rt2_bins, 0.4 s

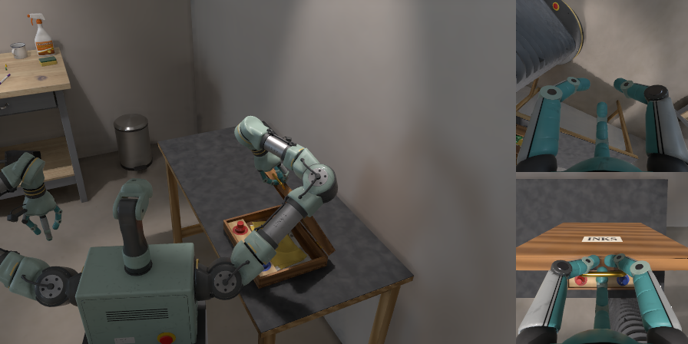R 444 -416 313, 16 -45 -88, -96 12 -24, 10, tips 0 -13 146, 11 6 146, -11 7 146. L 332 336 219, -1 0 -100, 9 100 0, 42, tips 0 29 147, 25 -15 147, -25 -14 147. Base. Camera -828 -202 1217, 82 -9 -56, -9 -100 3

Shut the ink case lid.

0 111 175 92 114 124 128 237 128 128 128 128 128 128 128 128 128 128 128 128 128 128 128 180 128 128 128 128 128 128 128 128 128 128 128 128
